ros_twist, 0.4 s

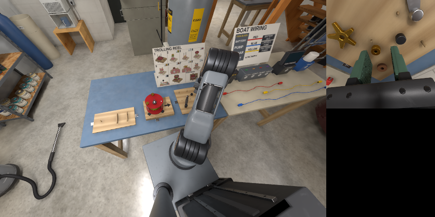R 423 -327 886, -1 0 -100, 72 69 0, 36. Base. Head -22 58. Camera 4 140 1536, 49 -20 -85, -37 -93 0

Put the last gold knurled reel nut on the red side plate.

twist: {linear: {x: -0.007, y: -0.038, z: -0.012}, angular: {x: -0.01, y: -0.01, z: 0.23}}
gripper: {position: 0.036}
cmd_vel: {linear: {x: 0.000, y: 0.000}, angular: {z: 0.000}}
head: {pan: 0.00, tilt: 0.00}
